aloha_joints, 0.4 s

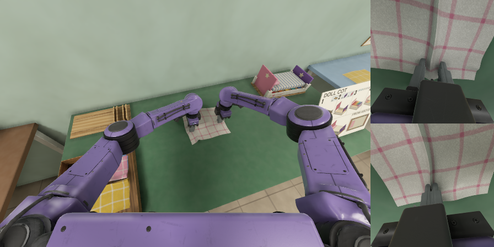R joints 87 25 62 59 -56 -75 -52, 614 -210 14, 0 0 -100, 97 25 0, 2. L joints 69 -3 93 48 -79 -95 5, 562 -33 13, 0 1 -100, -97 -25 0, 29. Torso joints 757. Base. Head 0 55. Camera 120 0 683, 58 0 -82, 0 -100 0
[1.211, -0.044, 1.620, 0.840, -1.386, -1.666, 0.087, 0.31, 1.513, 0.439, 1.087, 1.034, -0.975, -1.305, -0.902, 0.03, 0.757, 0.000, 0.000, 0.000, 0.000, 0.960]

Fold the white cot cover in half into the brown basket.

[1.209, -0.055, 1.619, 0.814, -1.390, -1.659, 0.074, 0.26, 1.504, 0.431, 1.090, 1.016, -0.972, -1.304, -0.914, 0.04, 0.757, 0.000, 0.000, 0.000, 0.001, 0.960]
